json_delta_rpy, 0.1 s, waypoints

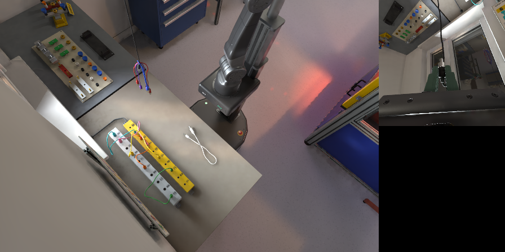R 411 -298 755, 53 -39 -75, 59 81 0, 13. Base. Camera 808 355 1302, -31 -25 -92, -71 71 5

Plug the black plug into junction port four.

{"arm": {"position": {"x": 1.3, "y": -32.8, "z": -0.4}, "rotation": {"roll": -0.6, "pitch": -0.5, "yaw": -3.6}, "grip": 0.00}, "base": {"forward": 0.0, "left": 0.1, "turn_left": 0.0}}
